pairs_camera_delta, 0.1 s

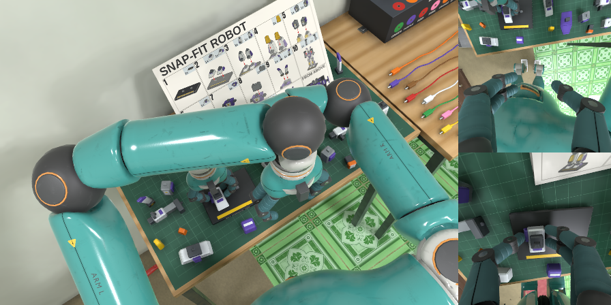R -34 100 943, 14 46 88, 90 -42 7, 31, tips 0 -24 145, 12 24 147, -12 24 146. L 103 81 653, 12 47 88, 93 -36 6, 54, tips 0 36 145, 12 -35 146, -12 -35 146. Base. Camera 898, -12 -47 -88

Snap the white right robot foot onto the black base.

R: position x=+0 y=-1 z=-2 rotation rx=-0.1 ry=+0.0 rz=+0.0 grip=+3 thumb thumb_x=+0 thumb_y=-1 thumb_z=+0 index index_x=+0 index_y=+1 index_z=+0 middle middle_x=+0 middle_y=+1 middle_z=+0 | L: position x=+0 y=+0 z=+0 grip=+1 thumb thumb_x=+0 thumb_y=+0 thumb_z=+0 index index_x=+0 index_y=+0 index_z=+0 middle middle_x=+0 middle_y=+0 middle_z=+0 | base forward=+0 left=+0 turn_left=+0.0
